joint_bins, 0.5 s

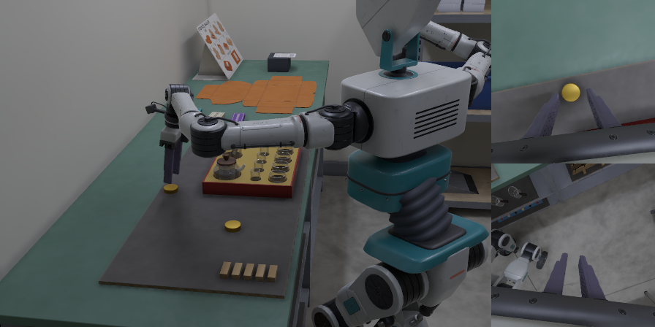R joints 98 70 -73 104 -81 113 22, 405 -377 183, 0 0 -100, 25 -97 0, 24. L joints 90 67 -86 86 -99 89 -119, 511 474 62, 13 11 -99, 68 -74 0, 57. Torso joints 270. Base. Camera -924 1153 802, 76 -50 -41, -56 -82 -3

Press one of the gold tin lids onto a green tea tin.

128 128 128 128 128 128 128 47 126 130 128 126 128 125 124 113 128 128 128 128
